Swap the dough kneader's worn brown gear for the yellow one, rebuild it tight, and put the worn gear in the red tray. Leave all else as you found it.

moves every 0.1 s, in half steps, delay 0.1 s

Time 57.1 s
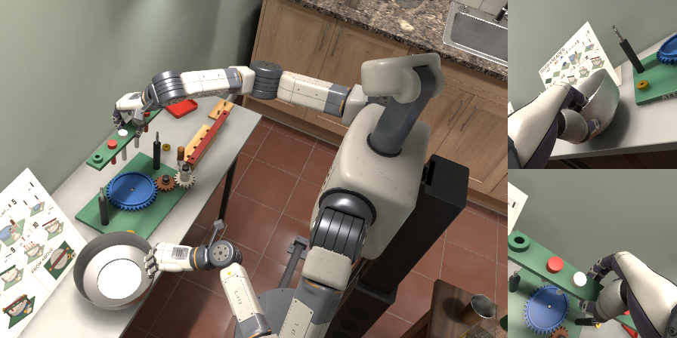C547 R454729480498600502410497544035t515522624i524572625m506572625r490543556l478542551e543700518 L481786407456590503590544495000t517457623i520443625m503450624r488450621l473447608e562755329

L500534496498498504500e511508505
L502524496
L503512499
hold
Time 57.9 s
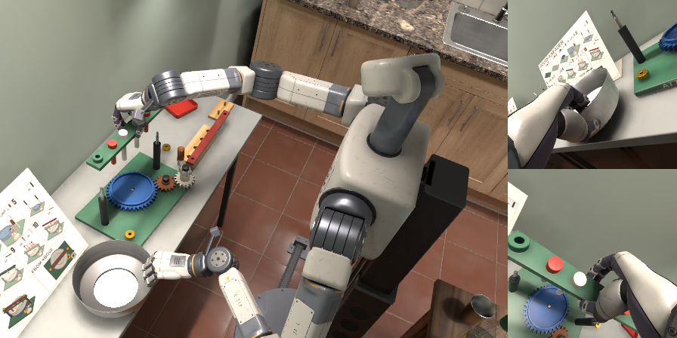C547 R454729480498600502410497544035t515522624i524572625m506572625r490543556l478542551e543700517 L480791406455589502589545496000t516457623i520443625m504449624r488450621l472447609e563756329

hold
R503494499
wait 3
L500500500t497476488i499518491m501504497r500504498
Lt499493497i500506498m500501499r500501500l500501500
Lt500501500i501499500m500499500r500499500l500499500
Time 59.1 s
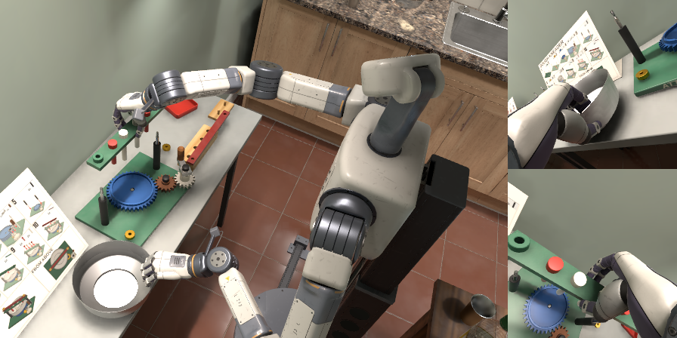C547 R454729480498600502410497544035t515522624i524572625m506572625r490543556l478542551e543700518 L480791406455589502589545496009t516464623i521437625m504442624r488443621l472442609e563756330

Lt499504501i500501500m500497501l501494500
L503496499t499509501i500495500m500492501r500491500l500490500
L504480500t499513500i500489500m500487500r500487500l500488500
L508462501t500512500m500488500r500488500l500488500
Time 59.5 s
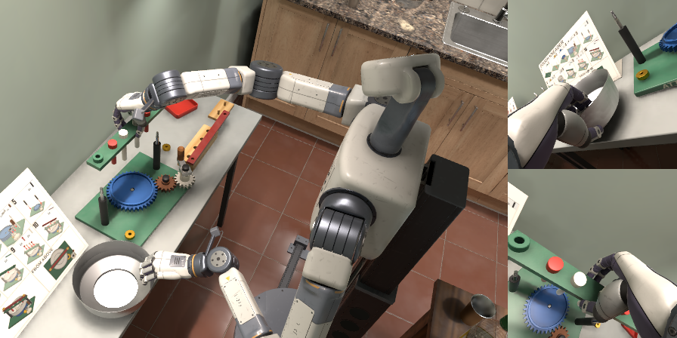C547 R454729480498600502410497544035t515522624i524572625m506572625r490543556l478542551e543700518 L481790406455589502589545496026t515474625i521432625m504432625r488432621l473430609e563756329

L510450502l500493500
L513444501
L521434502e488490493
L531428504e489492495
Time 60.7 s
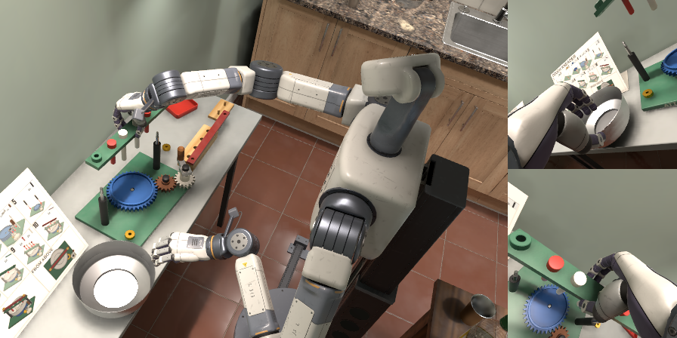C547 R454729480498600502410497544035t517522624i524572625m506572625r490543556l478542551e543700518 L490769408455589502589545496040t515481624i521426626m504426625r488425621l473423609e562755328

Lt500501500i500498500m500501499
Lt500508501i499490501m500512493r500507498l500502500
Lt500519501i497479501m501525477r501525484l503517496
Lt500527499i495474498m502528459r502534464l505532481
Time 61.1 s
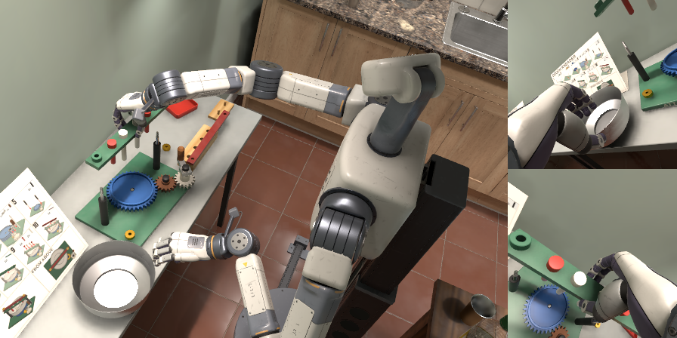C547 R454729480498600502410497544035t517522624i524572625m506572625r490543556l478542551e543700518 L490769408455589502589545496047t515489626i520415627m505439616r488436617l473428609e562755328

Lt500523498i495480497m501518462r502524456l506534460
Li498489497m501506478r501510466l504519456
Li499496499m501502492r501501481l501506474
Lm500500495l500500492
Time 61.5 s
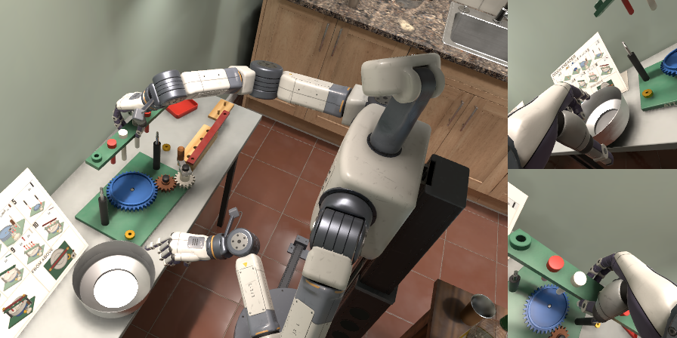C547 R454729480498600502410497544035t517522624i524572625m506572625r490543556l478542551e543700518 L490769408455589502589545496069t515511623i516396624m506457579r490460570l479462563e562755328

Lt500501500m500499496r500499496l500500498
Rt504543482m500479492 Lm500499497r500500498
L499500502t500494501i500503501r500500499l500499497
L496502524500506496500t500488502i500511502
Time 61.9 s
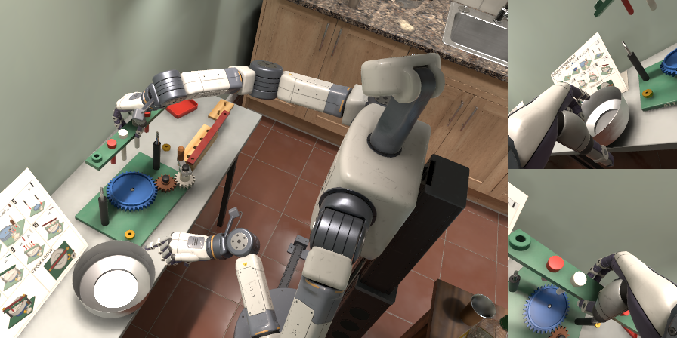C547 R454729480498600502410497544035t516522624i524572625m508572625r490543556l478542551e543700518 L490769408455589502589545496070t515511623i516395624m506457574r490460566l479461561e562755328

L492504555497514492500t500486501i500511501
L487508583495522487500t500488500i500513500
L484510602493526484500t500490500i499511500
L483512610492528484500t500488500i499513500e433524585
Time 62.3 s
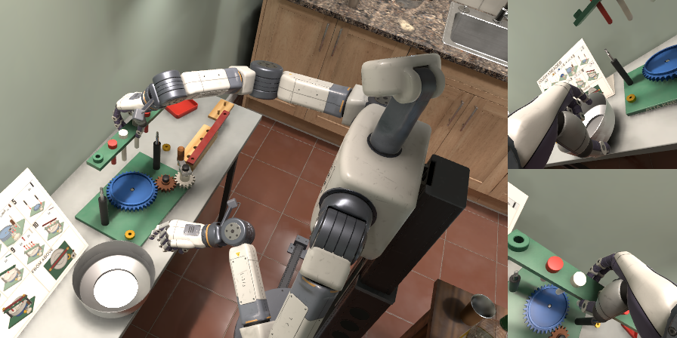C547 R454729480498600502410497544035t516522624i525572625m508572625r490543556l478542551e543700517 L488771423463593504591538482045t515495625i515411625m506457574r490460566l479461559e553761340

L484512612492530484500t500487500i500512500e431516588
L482512612493530484500t500489500i500512500e436508588
L482512612494528482500t500492500i500505500e441502590
L482514612494528482500t500499500i500505500
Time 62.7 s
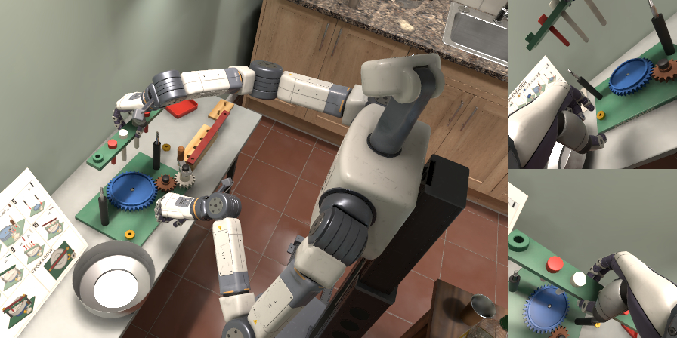C547 R454729480498600502410497544035t516522624i525572625m508572625r490543556l478542551e543700518 L485774446475597505589525462025t515481625i515425625m506457574r490460566l479461559e540763359

L483514614494530482500t500498500
L484516612494530482500t501495499i501509499m500500499r500500499
L483516614494530482500t500498500i500501500m500499500r499500500
L482520612493528484500m500500501
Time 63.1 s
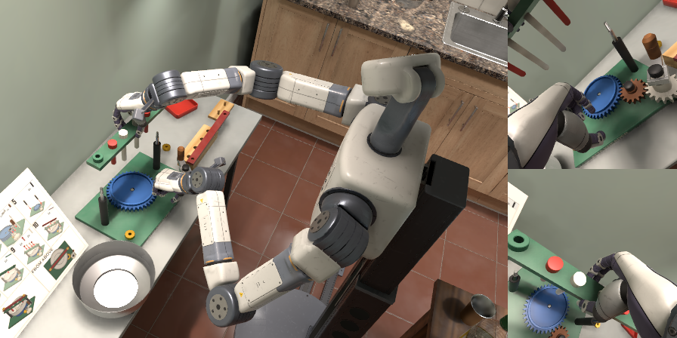C547 R454729480498600502410497544035t516522624i525572625m508572625r490543556l478542551e543700517 L482777470488599504581512443018t515477624i516431625m506457574r490460566l479461559e530760378

L483520610493528484500m500500501
L485524593495524485500
L489524573496520488500r501500500
L494520541499512493500
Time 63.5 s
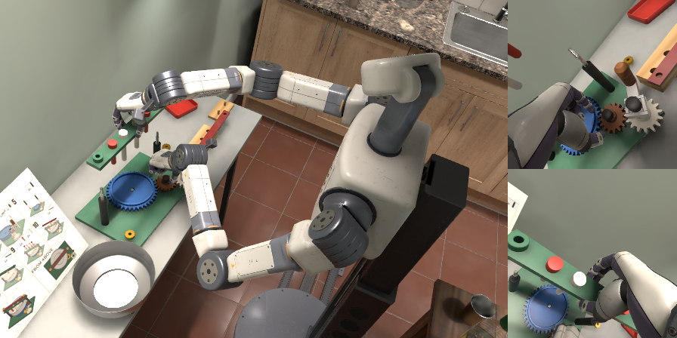C547 R454729480498600502410497544035t516522624i525572625m508572625r490543556l478542551e543700518 L479783490500600500570500428021t515479625i515428625m506457575r490460566l479461559e524754396

hold
L500502500
hold
hold
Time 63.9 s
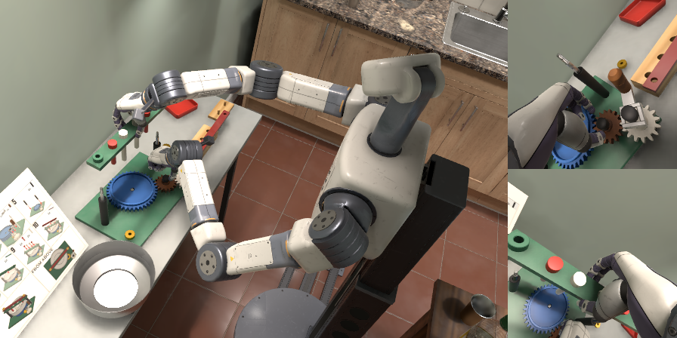C547 R454729480498600502410497544035t516522624i525572625m508572625r490543556l478542551e543700518 L479783491500600500569500428021t515479625i515428625m506457575r491460566l479461559e524753398

hold
L501516498t500496499i500503499
L501532498t501487497i501512497m500500498r500499498l500500499
L501536498t500494499i500505499m500500499r499500500l501500500
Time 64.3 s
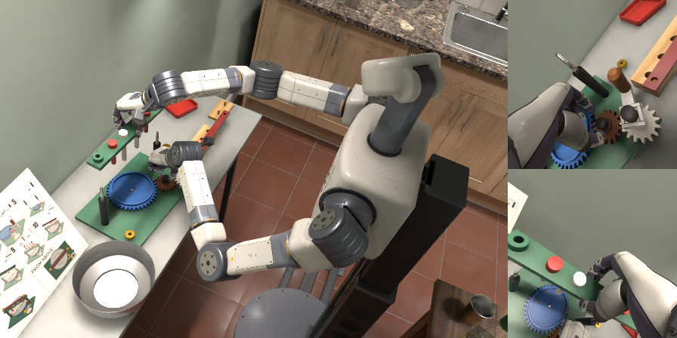C547 R454729480498600502410497544035t516522624i525572625m508572625r490543556l478542551e543700518 L479786491500600500569500428015t515474624i516432624m506457574r491460566l479461559e525754397

L500526500t501486496i502513497m500500498r500500498l500500498
Lt499506502i499495502m500500501r500500501l500500501
L502506501t500507502i499493502
Li498492502
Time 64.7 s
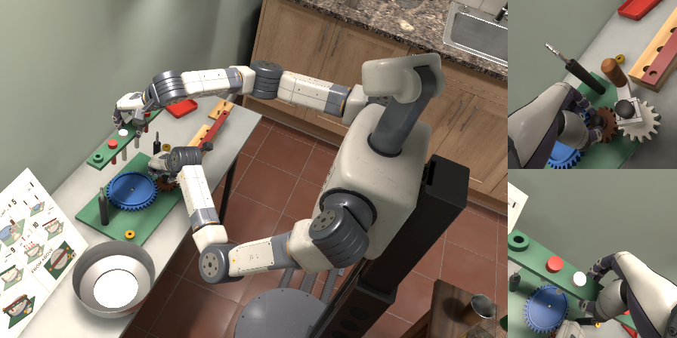C547 R454729480498600502410497544035t516522624i525572625m508572625r490543556l478542551e543700518 L479790491500600500569500428014t515474624i516432625m506457574r490460565l479461559e526755397

Lt501490498i501509498m500500499r500500499l500500499
L501498498t502475493i503524493m500500497r500500497l501500497
Lt500494500i500505500m500500501r500500501l501500500
Lt500499500i499500500m500500502r500500501l500500501
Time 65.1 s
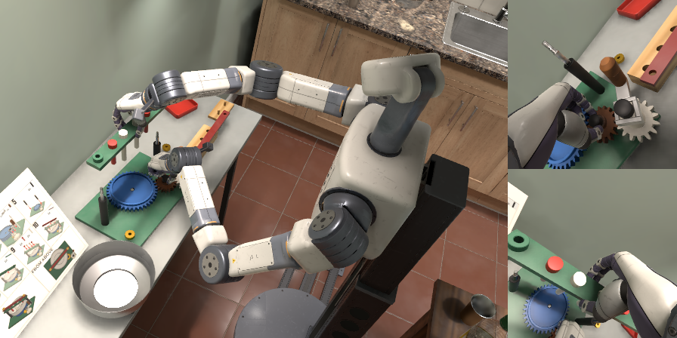C547 R454729480498600502410497544035t516522624i525572625m508572625r490543556l478542551e543700518 L479790491500600500569500428008t516470624i515436625m506457573r490460565l479461558e526755397

L500498500t501488496i502512496m500500499r499500500l500499500
Lt502476490i504524490m500500497r500500497l500500497
Lt503472488i505527488l501500497
Lt503472489m500500497r500500497l501500498
Lm500500497r500500497l501499498
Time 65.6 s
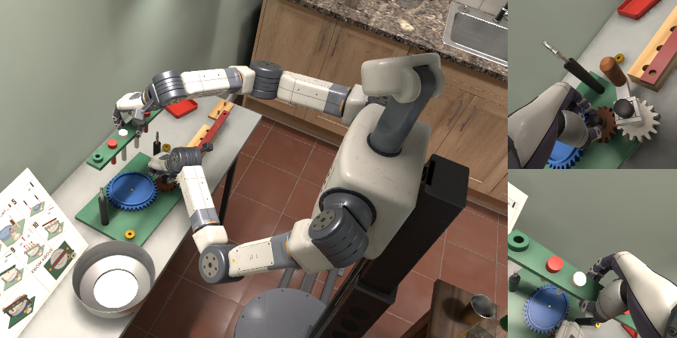C547 R454729480498600502410497544035t516522624i525572625m508572625r490543556l478542551e543700518 L479790491500600500569500428006t516468624i516438624m507457570r490460562l479460556e526755397

Lm500500497l500500498
Lm500500497r500500497l500500498
hold
Lm500500497r500499497l500499498
Rt505543481m497478491
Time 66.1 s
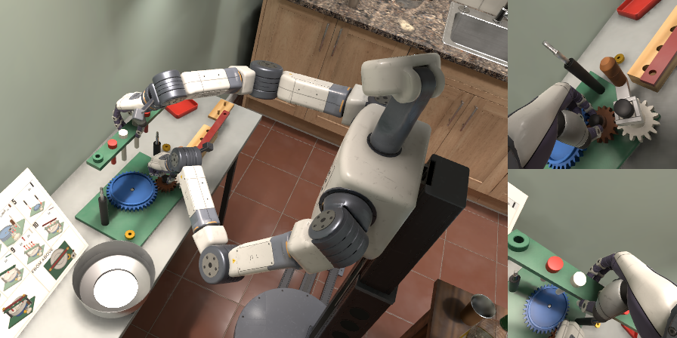C547 R454729480498600502410497544035t516522624i525572625m508572625r490543556l478542551e543700518 L479790491500600500569500428006t516468624i516438624m507456566r490459558l479460553e526755397

L500496500m500500497l500499498
Lm500499498r499499499
hold
hold
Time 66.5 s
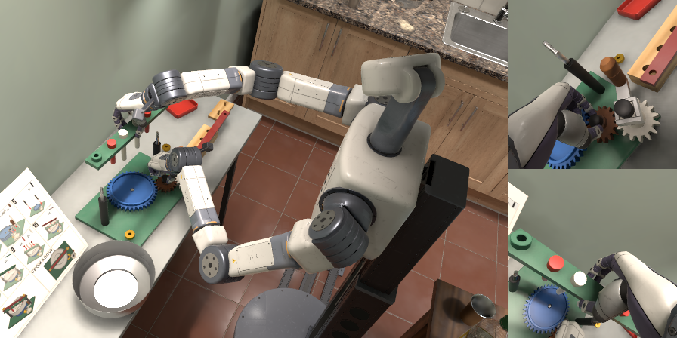C547 R454729480498600502410497544035t517522624i524572625m505572625r490543556l478542551e543700518 L479790491500600500569500428006t516468624i516438624m507456563r490459557l478459551e526755397

L500488500m500499499r500498499l500499500
L500480500
L500472500
L502474494498498499500
L498470478498492499500
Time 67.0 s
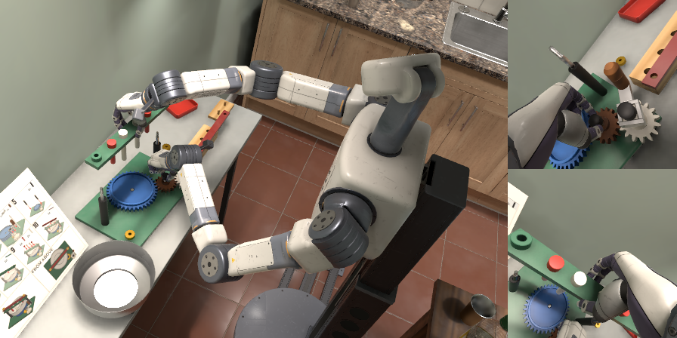C547 R454729480498600502410497544035t517522624i524572625m505572625r490543556l478542551e543700518 L479786491500600500569500428006t516468624i516438624m507455562r490457556l478458551e525754397

L494468456500488500500e491500468
L491478427500482500500
L487494406500478500500
L486514397500476500500
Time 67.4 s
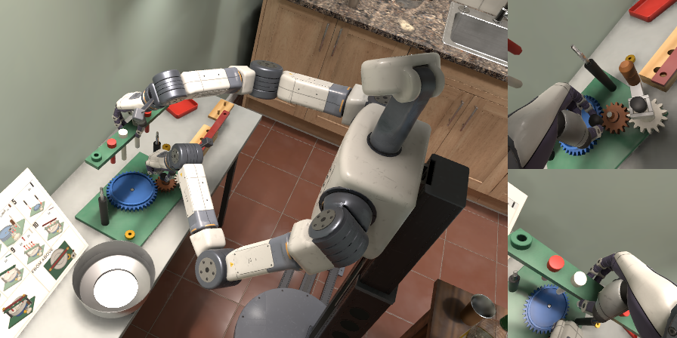C547 R454729480498600501410497544035t517522624i524572625m505572625r490543556l478542551e543700518 L477781480500600500576500435006t516468624i516438624m507455562r490457556l478458551e524756387

L485526399500478500500
L488540404498478499500
L487548417498478499500
L490554440498480499500
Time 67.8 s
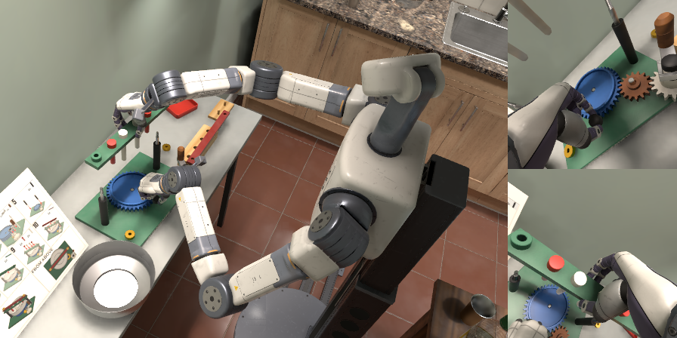C547 R454729480498600501410497544035t517522624i524572625m505572625r490543556l478542551e543700518 L474787460500600500586500449006t516468624i516438624m507455562r490457556l478458551e530760373

Rt503543482m500479492 L495550465500486500500
L499540487
L502530496
L502514501
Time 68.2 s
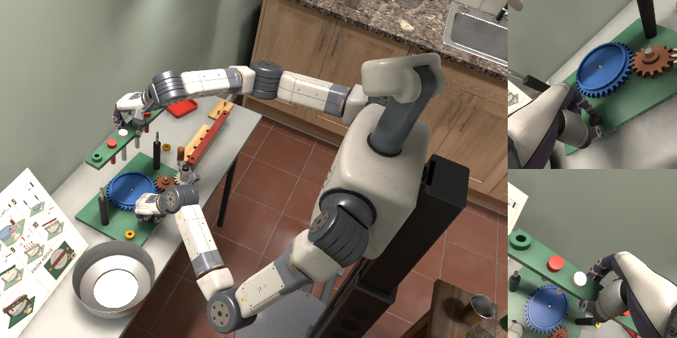C547 R454729480498600501410497544035t516522624i524572625m506572625r490543556l478542551e543700518 L473796454500600500590500456006t516468624i516438624m507455562r490457556l478458551e534762370

hold
L501500498
hold
hold
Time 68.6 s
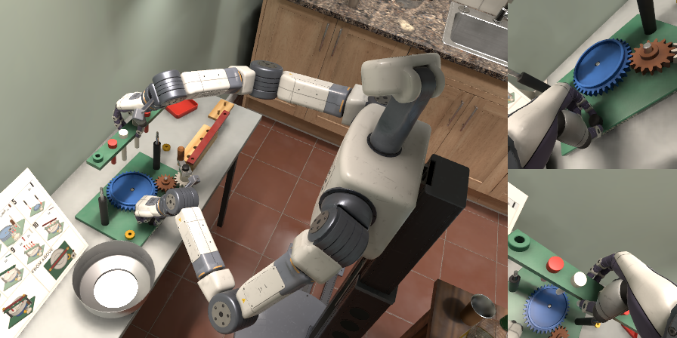C547 R454729480498600502410497544035t515522624i524572625m507572625r490543556l478542551e543700518 L473798454500600500590500456006t516468624i516438624m507455562r490457556l478458551e534762370

hold
Lt501479492i503520492
Lt500493498i501507498
Lt500501500i500499500
Lt500503500i500497500
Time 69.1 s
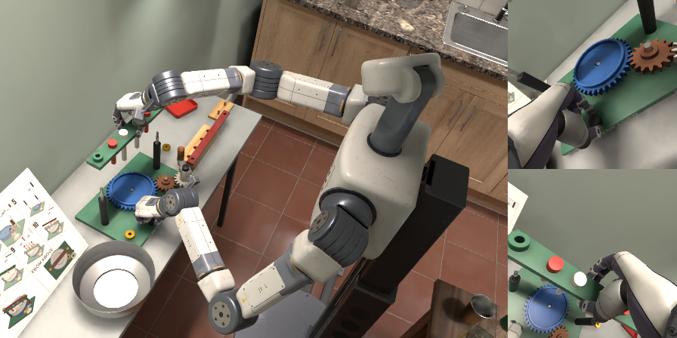C547 R454729480498600502410497544035t515522624i524572625m507572625r490543556l478542551e543700518 L473798454500600500590500456007t515469624i515437624m507455562r490457556l478458551e534762370

Lt500503500i500497500
hold
L502494501t500507500i500494500m500501502r500501501l500501501
L501474503500502500500t500509500i500493500m500501506r500500503l500500503
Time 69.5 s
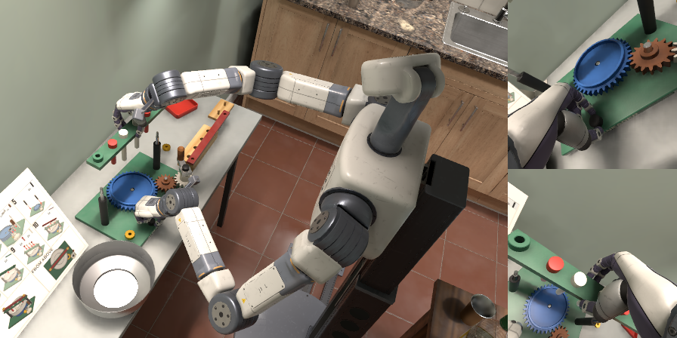C547 R454729480498600502410497544035t515522624i524572625m507572625r490543556l478542551e543700518 L473798454500600500590500456012t515472624i515434625m507455562r490457556l478458551e534762370

L501450509500506500500i500493501r500501504l500501504e478486502
L506434533500514500500m499500506r500503505l501502506e466482520
L511430563500520500500m499500506r500502506e460480544
L514448592500524500500i500499500l500500502
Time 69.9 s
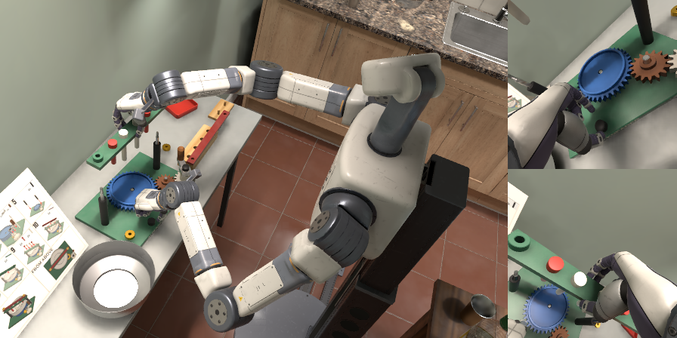C547 R454729480498600502410497544035t515522624i524572625m507572625r490543556l478542551e543700518 L474788458500600500587500450024t515480624i515426625m506456570r490460561l478460557e528759374

L517470606500526500500t500501501r500499503l500500502
L518494613500526500500m500500502r500500502
L520508610500526500500
L515522589500522500500
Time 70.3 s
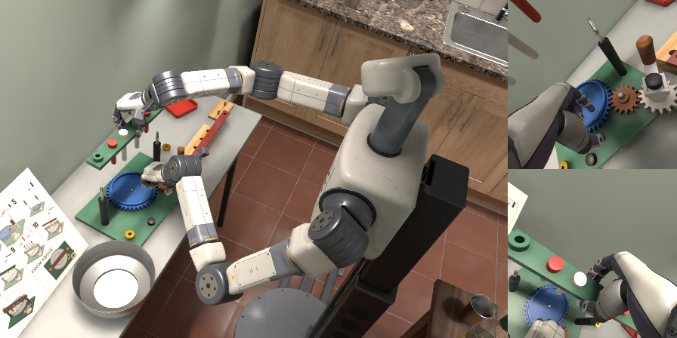C547 R454729480498600502410497544035t515522624i524572625m507572625r490543556l478542551e543700518 L477783480500600500576500435026t515481625i515425625m506456574r490459566l478460559e524755391

L512528565502516501500l501501500
L506520533502508501500
L504508512
hold
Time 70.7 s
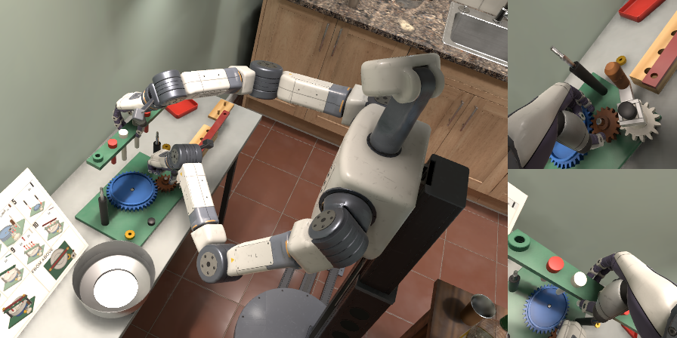C547 R454729480498600502410497544035t515522624i524572625m507572625r490543556l478542551e543700518 L479787491500600500569500428026t515481625i515425625m506456574r490460566l479461559e524754397

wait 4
L501500498
hold
hold
L502500501
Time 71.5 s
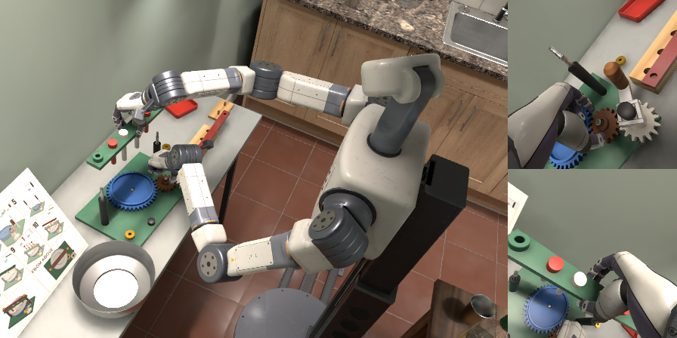C547 R454729480498600502410497544035t515522624i524572625m507572625r490543556l478542551e543700518 L479787491500600500570500428026t515481625i515425625m506456574r490460566l479461559e524754397

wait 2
L500512500t500496499i500502500
L500524500t501491498i501507499m500500498r500500499l500499499
L502526501t500497500i500502500m501500500r499500500l500499500
L502520501t500493499i500506499m500500499r500500499l500500499
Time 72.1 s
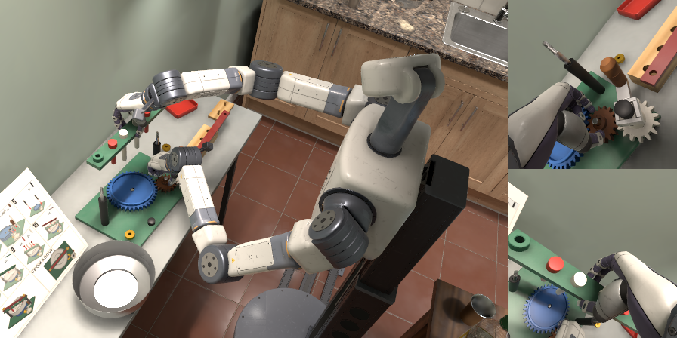C547 R454729480498600502410497544035t515522624i524572625m507572625r490543556l478542551e543700518 L479791491500600500570500428017t516475624i516429625m506456573r490460565l479461559e526755397

Lt499500500i500501500m500500501r500500501l500500501
Lt500503500i500499500
L501500498t500505501i499497501
Lt500498501i499502501
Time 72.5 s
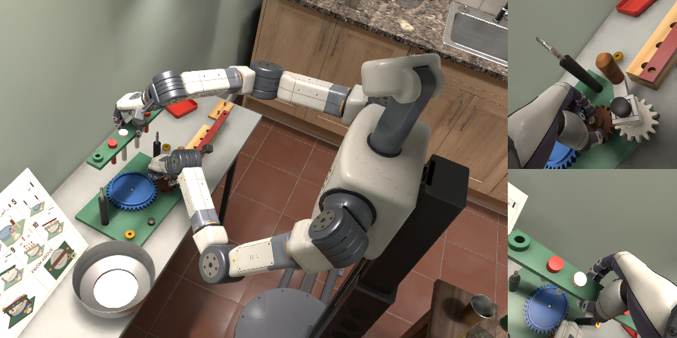C547 R454729480498600502410497544035t515522624i524572625m507572625r490543556l478542551e543700518 L479792491500600500569500428020t515478624i515429625m506456574r490460566l478461560e526755397

hold
Lt500494500i500505500
Lt500494500i500507500
Lt500495500i500507500
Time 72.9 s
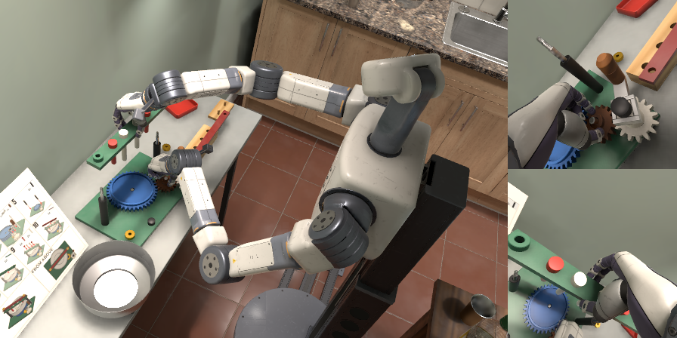C547 R454729480498600502410497544035t515522624i524572625m507572625r490543556l478542551e543700518 L479792491500600500569500428013t515473625i515433626m506456574r490460566l478461560e526755397

Lt500500499i501507500
Lt500496498i501506498
Lt501490497i502511496m500500498r500500498l500500498
Lt501483496i502514495m500500497r500500497l501500497
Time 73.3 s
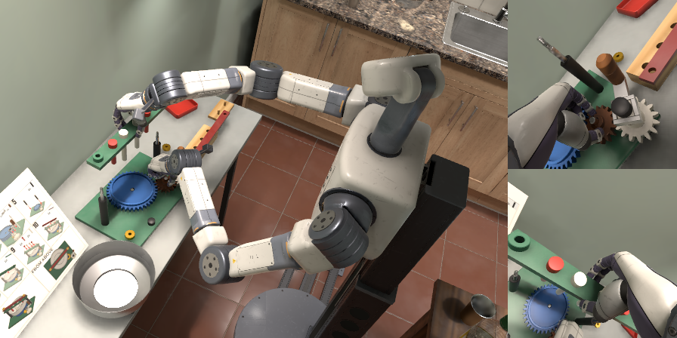C547 R454729480498600502410497544035t515522624i524572625m507572625r490543556l478542551e543700518 L479792491500600500570500428012t515473624i515436626m506456574r490460566l478461559e526755397

Lt501483496i502514496m500500497
Lm500500497r500500497l501499497
Rt505543482m499478491 Lt501485496m500500497r500500497
Lm500500497l500500498
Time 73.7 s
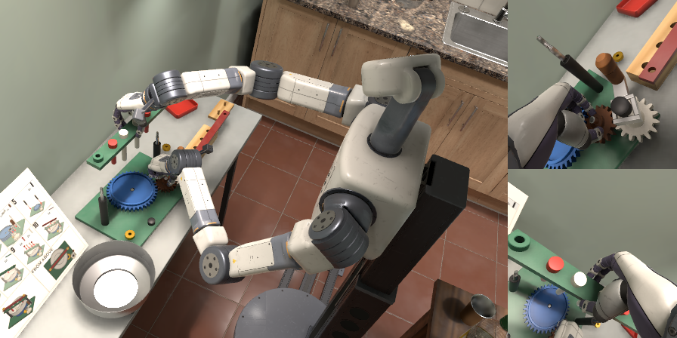C547 R454729480498600502410497544035t516522624i524572625m507572625r490543556l478542551e543700518 L479792491500600500570500428010t515471624i515436626m506456570r490460562l479460556e526755397

Lm500500497r500500497l500500498
hold
L500498500m500500497r500499497l500499498
L500482500
L500462500m500500497r500499498l500499498
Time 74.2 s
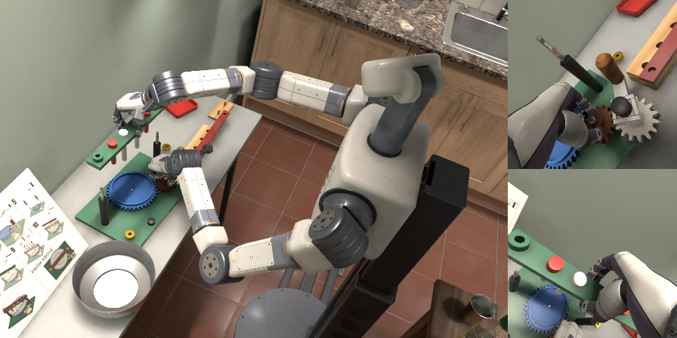C547 R454729480498600502410497544035t516522624i524572625m507572625r490543556l478542551e543700518 L479792491500600500570500428010t515471624i515435626m507456566r490459558l478459553e526755397

L500446500
L503444497
L508450480t502485496m500499499r500499499
L516460457
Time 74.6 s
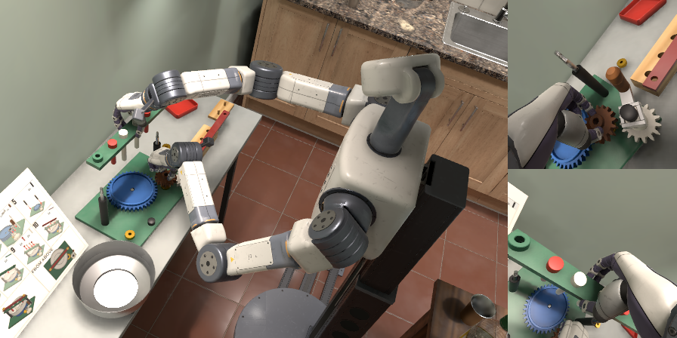C547 R454729480498600501410497544035t516522624i524572625m507572625r490543556l478542551e543700518 L479782491500600500569500428010t515471624i515435626m507456563r490459557l478459552e523754396

L525484428e502514432
L535506410i502515495r499499499
L538526403
L536538407
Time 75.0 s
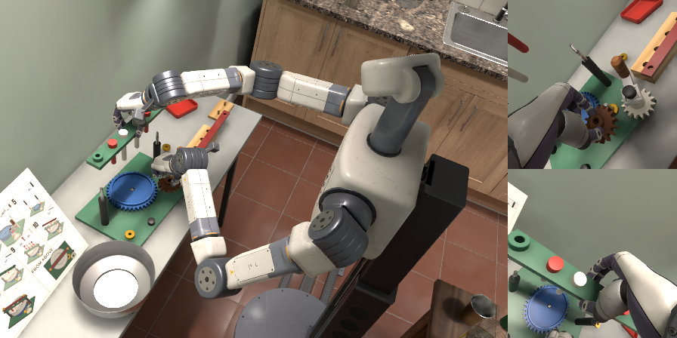C547 R454729480498600501410497544035t516522624i524572625m507572625r490543556l478542551e543700518 L484780476500600500570500428011t515471624i515436625m507455563r490458556l478459551e526758380

L534552412
L530560422
L522560442
L512554466
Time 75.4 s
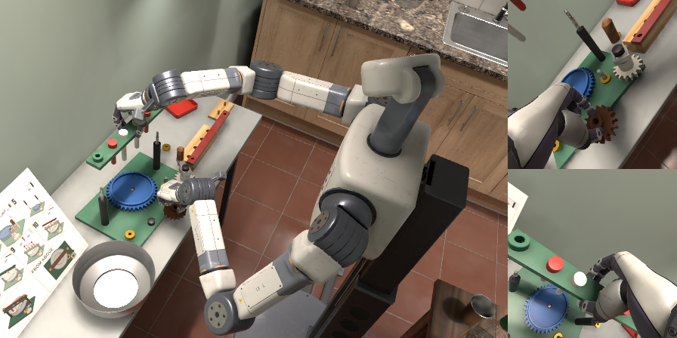C547 R454729480498600501410497544035t516522624i524572625m507572625r490543556l478542551e543700518 L491791458500600500570500428011t515471624i515436625m507455563r490458556l478458551e535761363

L505540487
L503530497
L503518499
hold
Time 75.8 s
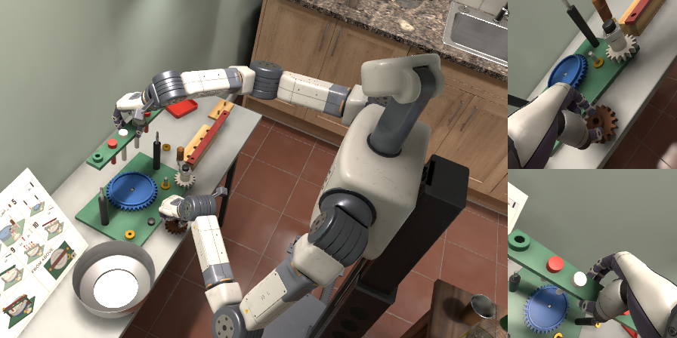C547 R454729480498600501410497544035t516522624i524572625m507572625r490543556l478542551e543700518 L492799456500600500569500428011t515471624i515436625m507455563r490458556l478458551e537762361

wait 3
Lt501492498i501507498
Lt500499500i500499500
Lt500502500i500498500
Lt500504500i500496500
